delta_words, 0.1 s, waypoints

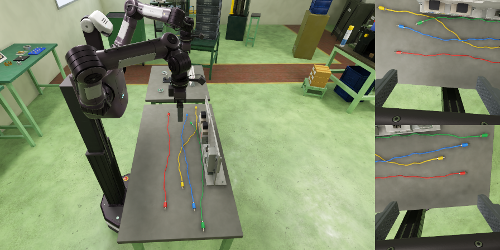R -24 514 697, 0 100 0, 5 0 -100, 110. L -3 491 1141, 0 100 0, 5 0 -100, 110. Base. Camera 1060, 1 65 76, 100 -2 0

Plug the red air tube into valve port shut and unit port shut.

R left 1 down 3 near 1 tipaway 0 close 40 L right 5 tipaway 0 close 40 B500500500
